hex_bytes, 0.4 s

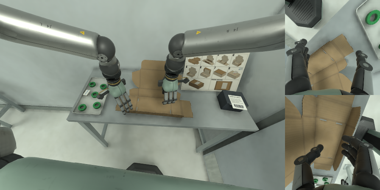R 131 489 379, 0 100 0, 19 0 -98, 50, tips 0 -35 145, 23 33 146, 0 33 147, -23 33 146. L -127 489 349, -1 100 0, -66 -1 75, 126, tips 0 76 145, 23 -74 147, 0 -74 147, -23 -74 147. Base. Camera 618, 0 78 62, 100 0 0

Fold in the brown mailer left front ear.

8067FF8028008008009B88008008008008008008008008008008008007FB7FE8008008008000008008008008008008008008008008008008008447368D0
